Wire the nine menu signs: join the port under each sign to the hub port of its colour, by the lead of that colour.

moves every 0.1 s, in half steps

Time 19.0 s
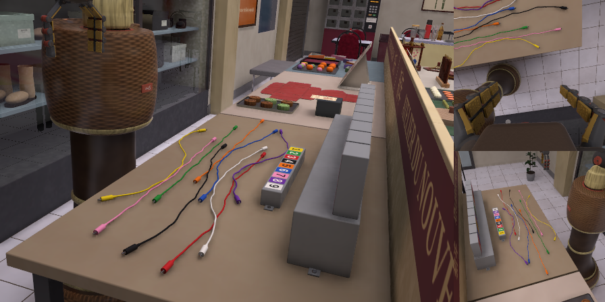C520 R411540512500600500457500410132e403394583

R500496503
R500502503
R500516503e501522494
R498534504e500538497
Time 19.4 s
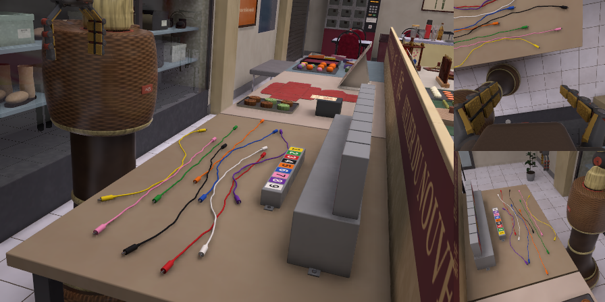C520 R411543512500600501457500410132e403396583

R499546506e501550494
R500548503e501550492
R500544503e501548492
R500540503e501544494
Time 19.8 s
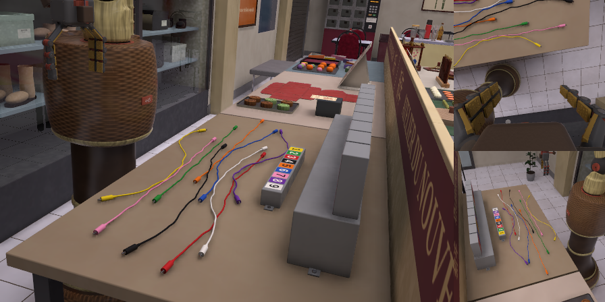C520 R411554512500600501457501410132e403406582

R498528501e501538502
R498512504e499526506
hold
hold
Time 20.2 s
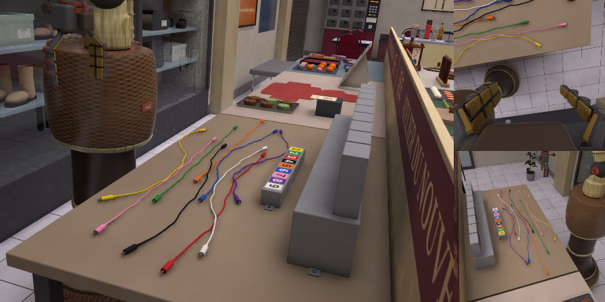C520 R411557512500600500457500410132e402411583

hold
hold
hold
B503494502
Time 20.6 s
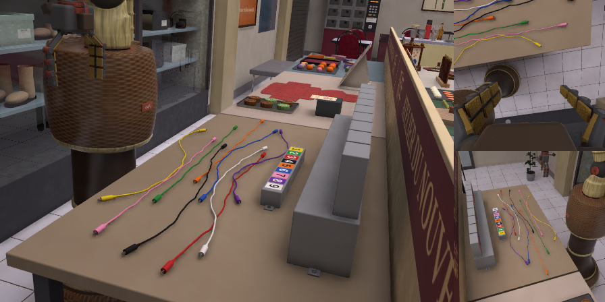C520 R411557512500600500457500410132e403411583

B507483506
B513471510
B518460514
B522451517
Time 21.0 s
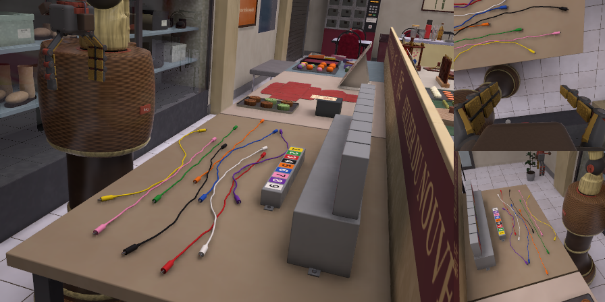C520 R415557498500600500460500408132e404411571

B525445519
B527443519
B526444519
B523449518
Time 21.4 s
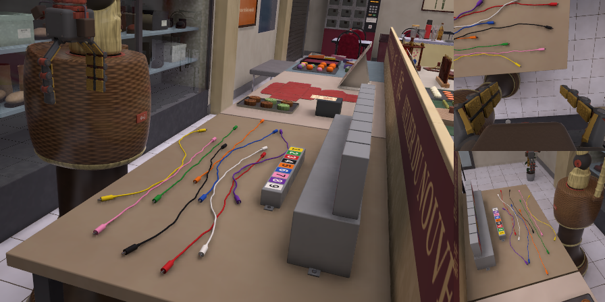C520 R423557472500600501466501406132e408411546

B520456516
B516465512
B511476508
hold
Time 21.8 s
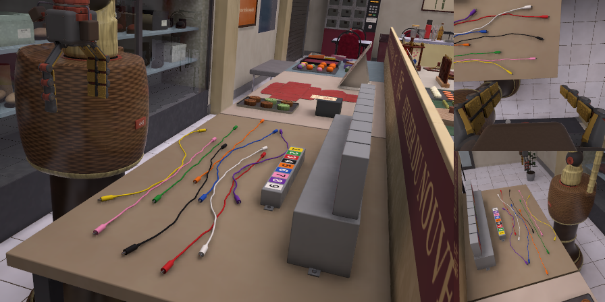C520 R428557459500600501469501405132e411410531

hold
hold
hold
hold
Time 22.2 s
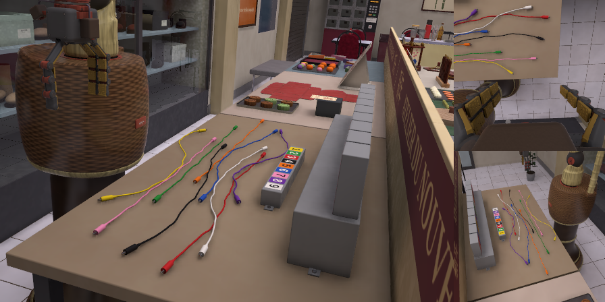C520 R428556461500600500469500405132e411411530

hold
hold
hold
hold
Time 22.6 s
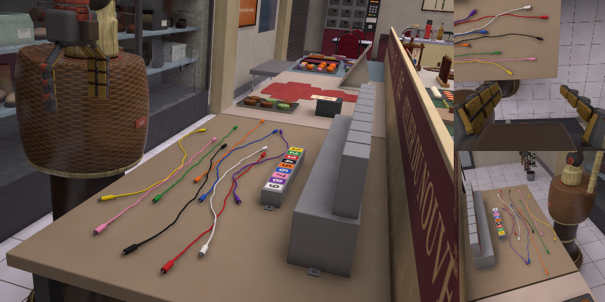C520 R428557460500600501469500405132e411411530

R502498506500500500460
R505500506500500500460
R515504514498500501460
R530508525
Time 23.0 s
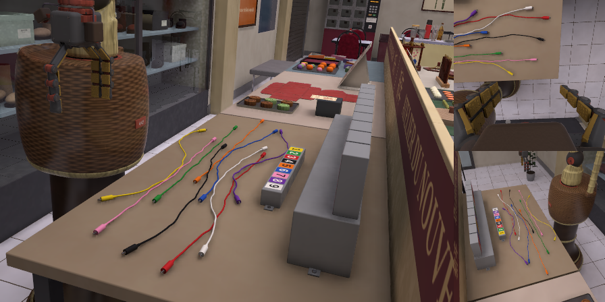C520 R431558462499600500468500405131e412411530

R550516543
R566522554499500498460
R578528564500500497460
R585530570500500497460
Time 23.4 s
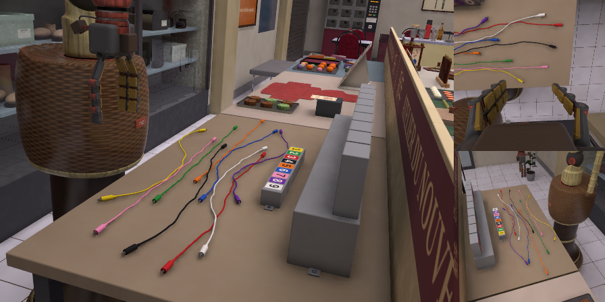C520 R446564473499600500468499405099e419411533

R589532572502500499460
R590534573502500499460
R590534573500500497460
R590532573500500497460
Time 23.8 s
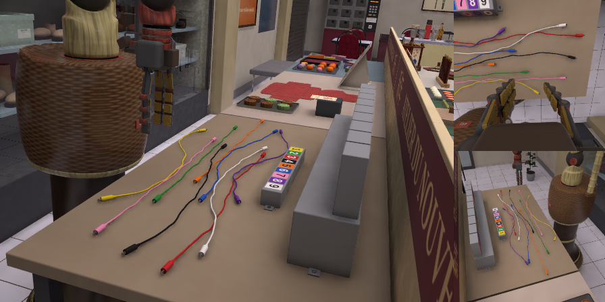C520 R465571488499600500468499405062e431414536

R590532573500500497460
R593532574500498497468
R591534575
R590532571
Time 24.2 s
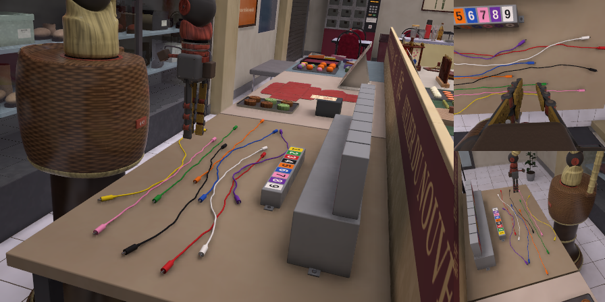C520 R485579503499600499469499405027e444419540

R584530565
R574524558
R555518546
R538512532
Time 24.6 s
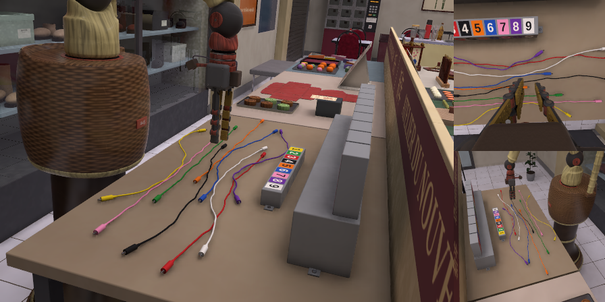C520 R499584514499600499469499405026e455424544

R522506516
R510500507
hold
hold
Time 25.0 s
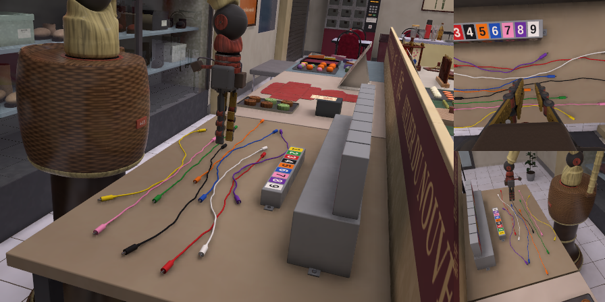C520 R501585516500600500469500405026e457425545

hold
R498498501
hold
R497496502
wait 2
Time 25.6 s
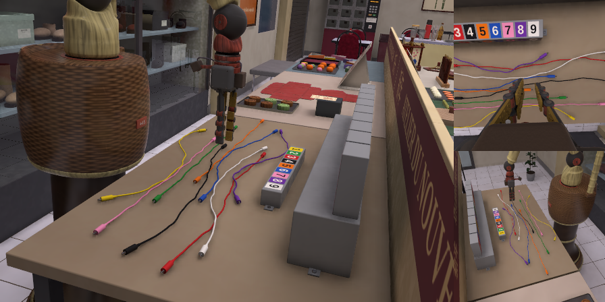C520 R501585516500600500469500405026e457425545

hold
R500498500500504500500
R500500497500506500500
R503506493500514500500
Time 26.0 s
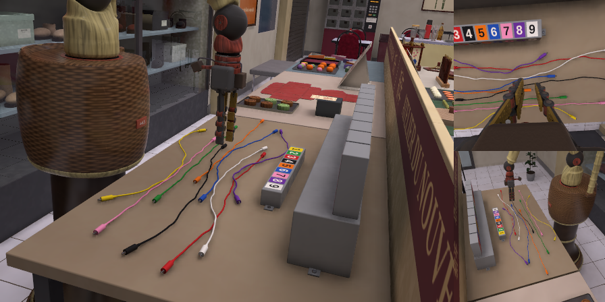C520 R502586515500600500466500406026e457425545

R506514488502524499500
R513524481502538499500
R520532473500548500500
R522538472500556500500
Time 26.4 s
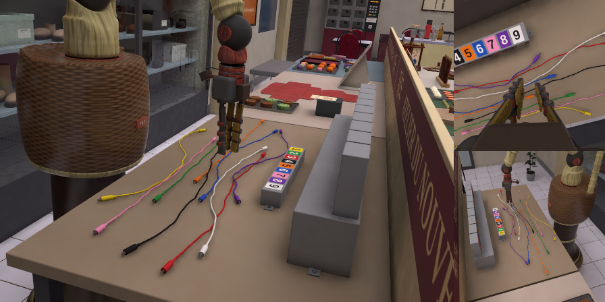C520 R505592511500600501439500420026e461430541

R522538469499560498500
R522538469499562498500
R522538469499562498500
R522538469499558498500
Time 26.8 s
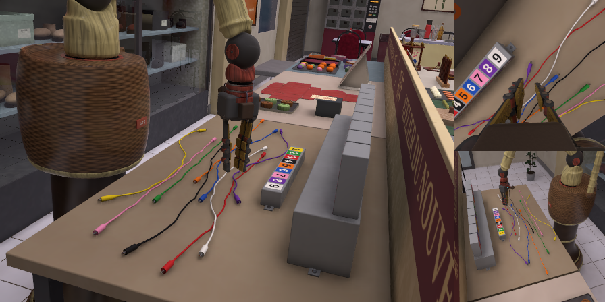C520 R510601504500600501410500455026e466439535

R520536473499552498500
R514534482500538500500
R507532490500524500500
R502522496499512498500
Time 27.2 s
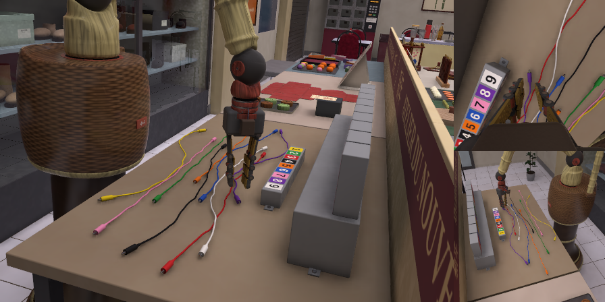C520 R513609500500600501402500479026e471447531

R500510500
hold
R498498504
hold
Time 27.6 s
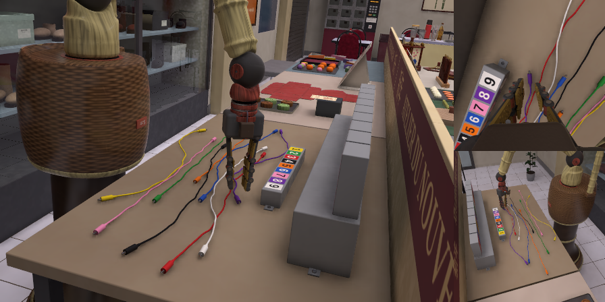C520 R513610500500600500402500480026e471449530

hold
R497502500498498501493
R497510500
R496526501500496500500
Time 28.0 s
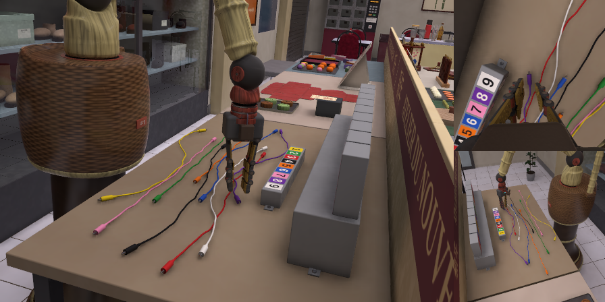C520 R513612500500600500402500479026e472450530

R494536499
R497532500500498500500
R500516500499498498478
R497506502
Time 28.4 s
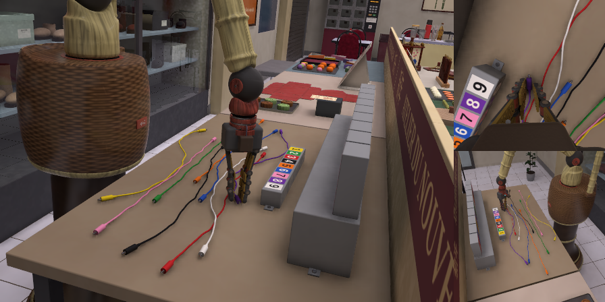C520 R513618499500600500403500477013e474455528

hold
hold
hold
hold
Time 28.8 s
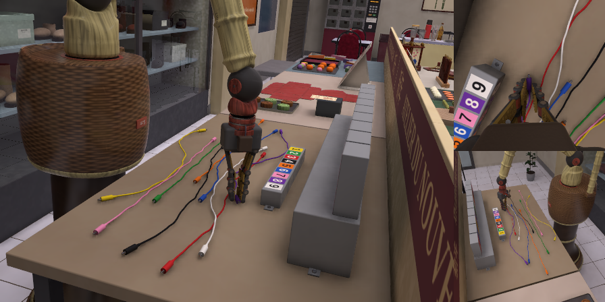C520 R513618499500600500403500477010e473455528

R500494503
R500486503500498500500
R501462504500494500500
R501440509500486500500
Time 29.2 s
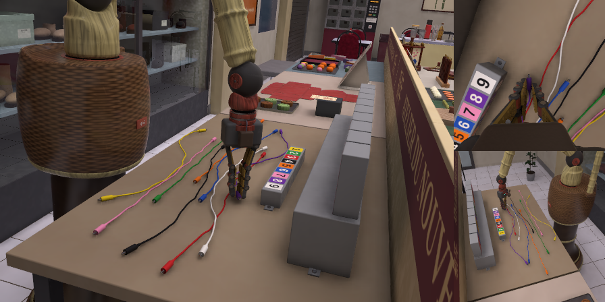C520 R513614500500600500404500474010e473453529

R504426519500472500500
R507426527501456502500
R512450533501444502500
R512478538501436502500
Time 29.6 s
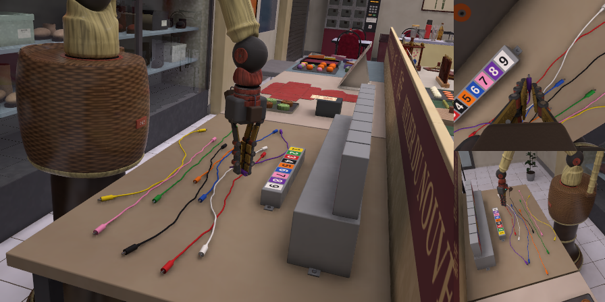C520 R515602506500600500418500443010e469442535

R514496539500430500500
R514500537500430500500
R514510537500436500500
R515524531500444500500
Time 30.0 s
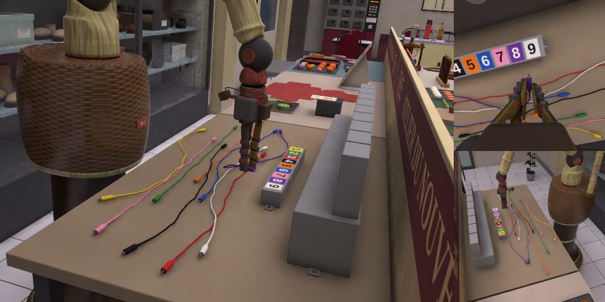C520 R518603513499600500455500411010e472442540

R517542520502460499500
R516550506502478499500
R510538500
R504518499499498498500
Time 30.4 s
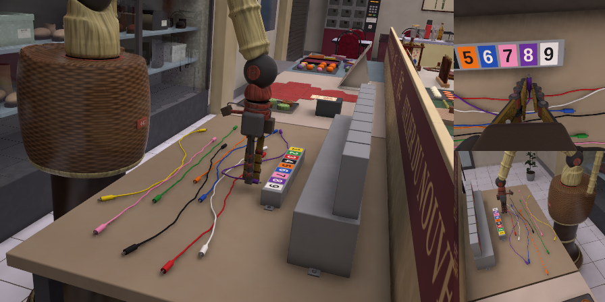C520 R522613515499600501469500405010e477450539

hold
hold
hold
hold
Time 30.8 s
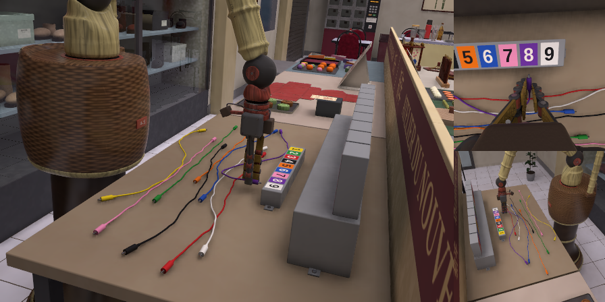C520 R521613515500600500469500405010e478451539

hold
hold
hold
R502496499
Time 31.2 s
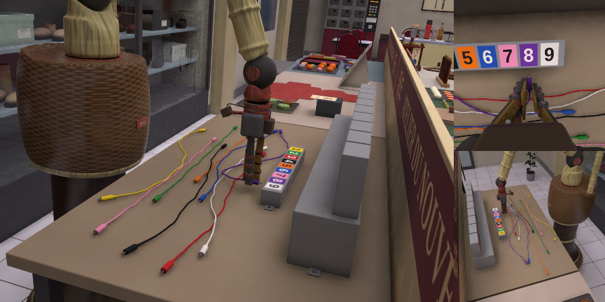C520 R522613515500600500469500405010e478451539

R508496497
R512496496
R512498496
R512498496
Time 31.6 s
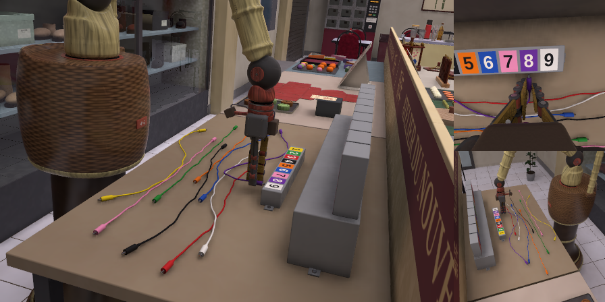C520 R524613514500600500469500405010e478452539

R512496496
R514494495
R514494495
R524492492
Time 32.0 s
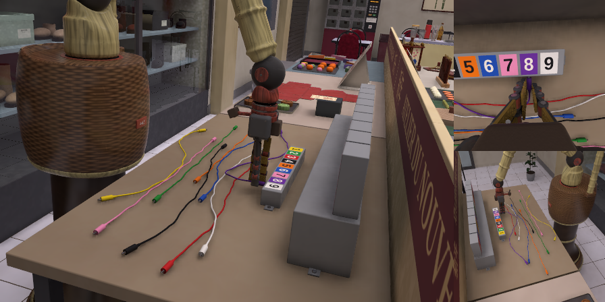C520 R526613513498600501468500405010e480453539

R533490488
R535488490
R527490493
R518492494
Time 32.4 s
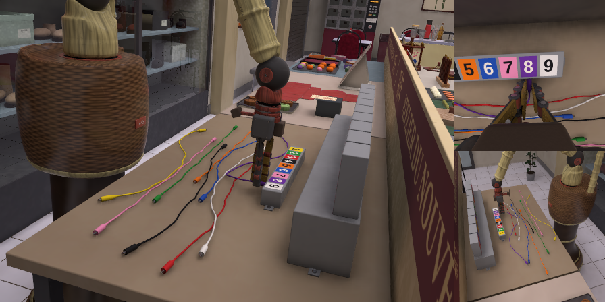C520 R527613513497600501468500405010e481455539

R509494499
R503494500
R497494502
R497494502
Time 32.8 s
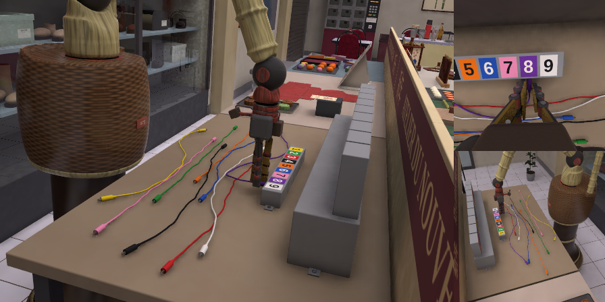C520 R526613513499600500468500405010e480453539

hold
hold
R500494503
R503492500
R508492497
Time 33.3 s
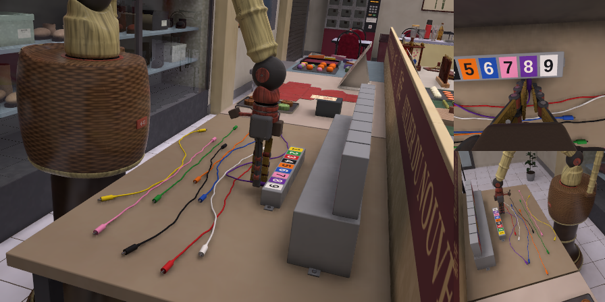C520 R526613513499600500468500405010e480453539

R512490496
R516490496
R520490493
R524488492
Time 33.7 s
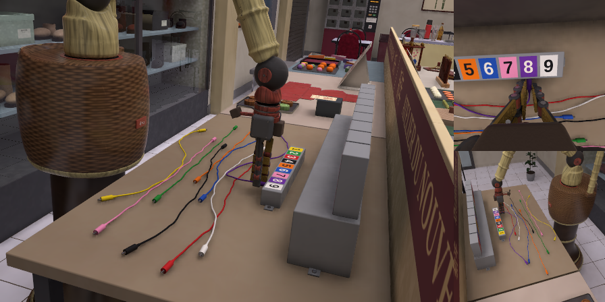C520 R527613513497600501468500405010e480454539

R529488492
R532486489
R536486489
R542484487
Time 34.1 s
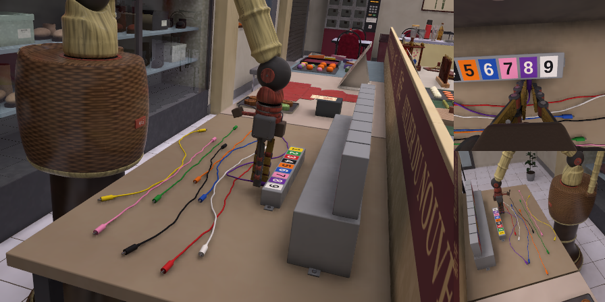C520 R527613513496600502468500405010e481455538

R544484486
R501498502500500500500
hold
hold
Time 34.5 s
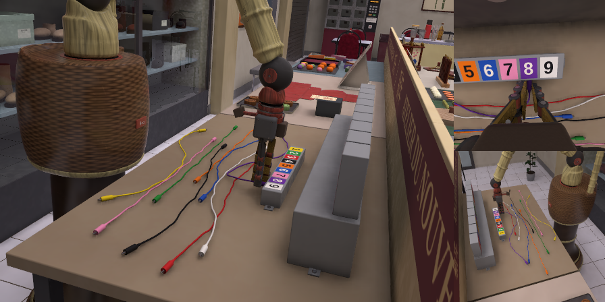C520 R527613512494600502468500405010e481455539

R501498502
hold
hold
R498496501500500500500
hold
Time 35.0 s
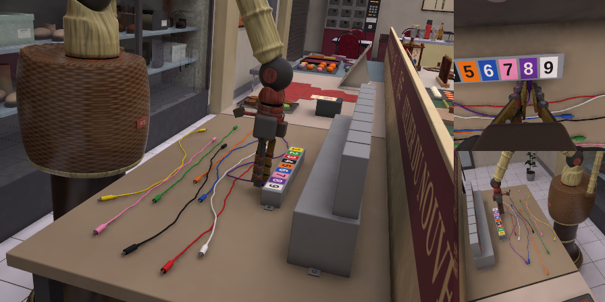C520 R527613512494600502468500405010e481455539

hold
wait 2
R497496502500500500516
hold
hold
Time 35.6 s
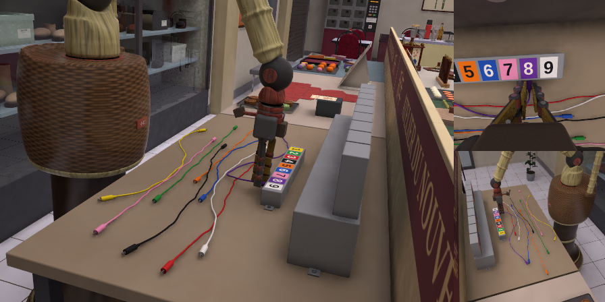C520 R527613512494600502468500405011e481455539

hold
hold
hold
hold
hold
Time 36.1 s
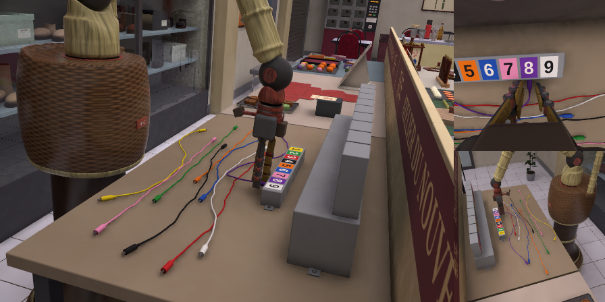C520 R527613513494600502468500405026e481455539

hold
R498492501
R496478501499500498500
R490456503
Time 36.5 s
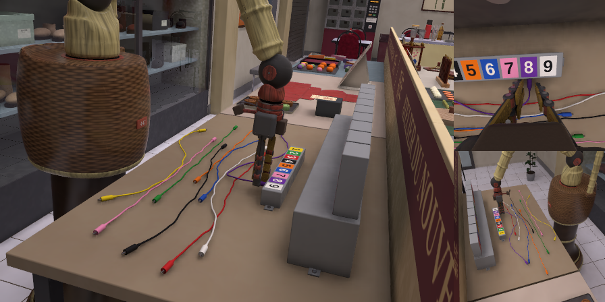C520 R527610513495600501468500405026e480453539

R487442512502494499500
R489442530502484499500
R495456551500470500500
R505476573499454498500
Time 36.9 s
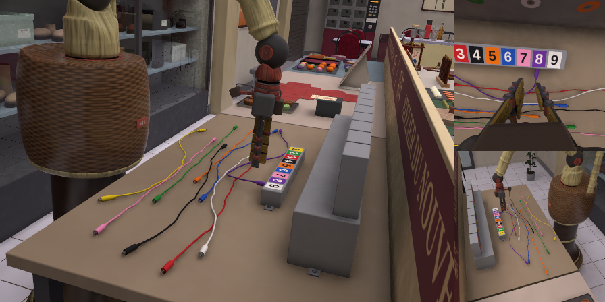C520 R525600520496600501483500401026e476443544

R511492588499444498500
R512498599499438498500
R512498605502434499500
R513496604500432497500
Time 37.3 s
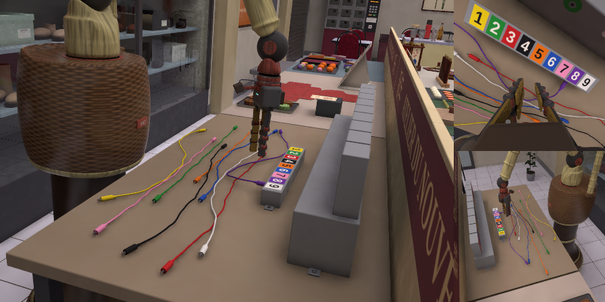C520 R529600541497600499530499405026e478440557

R512496602500432497500
R510496603503432498500
R512496602503432498500
R512496599503434498500
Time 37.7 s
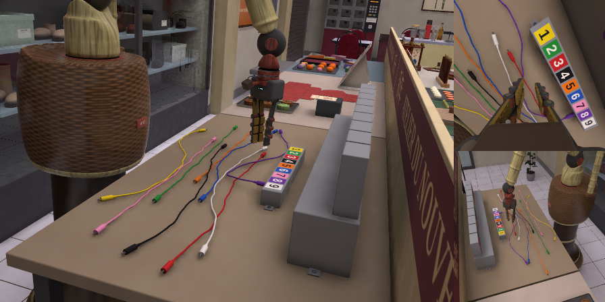C520 R532600564500600498572499431026e480439571

R512500595503438498500
R509510585504444499500
R507526564503458500500
R504542536502474499500
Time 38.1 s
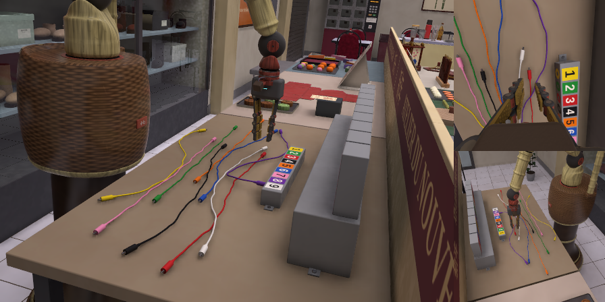C520 R534604580500600499592500462026e483441581

R502542516502488499500
R500526503
R497510500
R496500498
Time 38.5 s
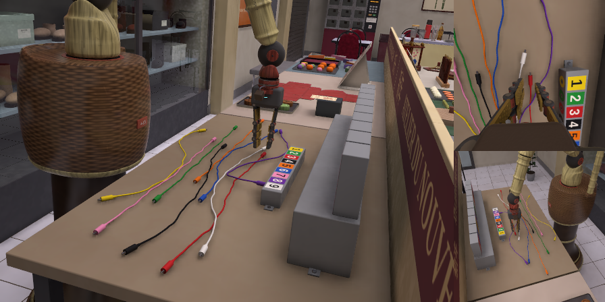C520 R534610581500600500593500464026e486446582

hold
hold
hold
R499498498
hold
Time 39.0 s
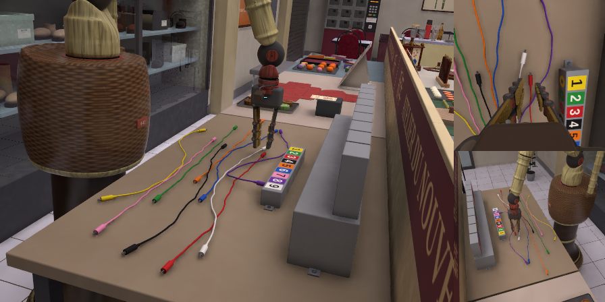C520 R534610581500600500593499464026e486447582

R498496497
hold
R498496497
hold
hold
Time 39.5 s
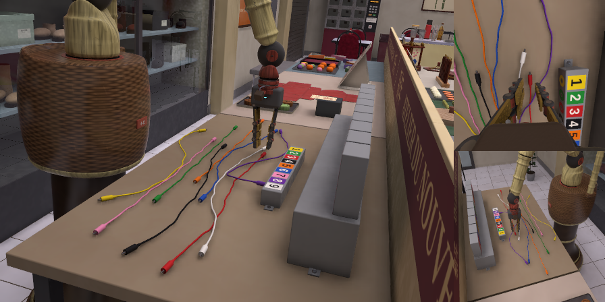C520 R534610581500600500593499464026e486446582

R499502498500500500493
R500510497
R499526496501502502500
R499536496
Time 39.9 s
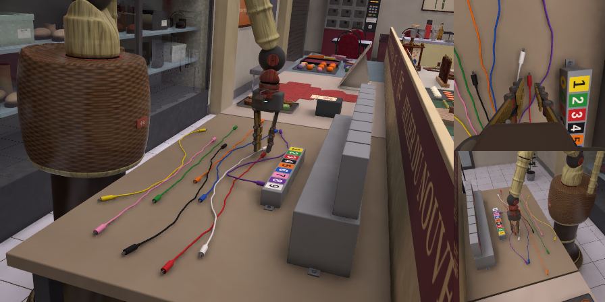C520 R535614580499600500593501463021e488449582

R498530497
R499516498500500497481
R497504500
hold
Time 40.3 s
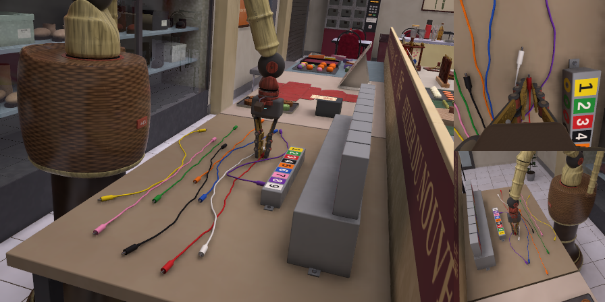C520 R535618580500600500593500463011e489453581

hold
R499498498
hold
hold
